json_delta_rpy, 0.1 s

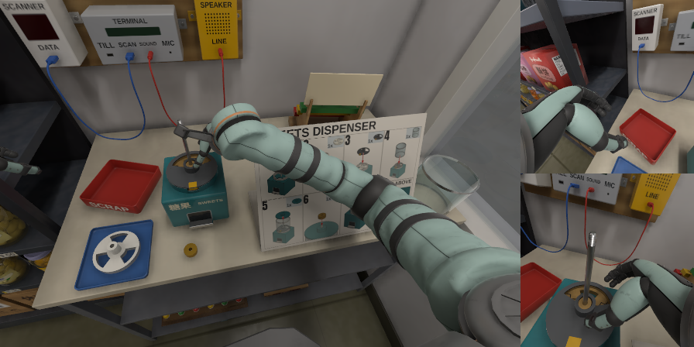R 544 -36 191, 19 50 -85, 93 -36 0, 60, tips 12 3 104, 18 75 105, 3 75 105. L 497 241 286, 40 -41 -82, -70 -71 0, 46, tips 13 -10 105, 18 -68 105, 3 -69 105. Base. Head -19 42. Camera 137 -26 567, 61 -24 -75, -32 -95 4

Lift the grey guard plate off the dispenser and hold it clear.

{}
